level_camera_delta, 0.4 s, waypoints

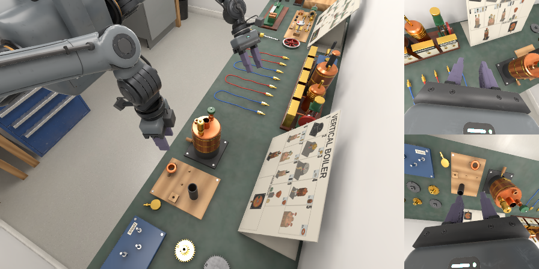R -116 504 332, 9 100 -1, 10 0 99, 40. L 187 522 671, 39 71 -59, -84 0 -55, 38. Base. Camera 779, -2 82 57, 100 2 0

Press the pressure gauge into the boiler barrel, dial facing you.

R409606416499493489500 L500500500500500500500 B500500500
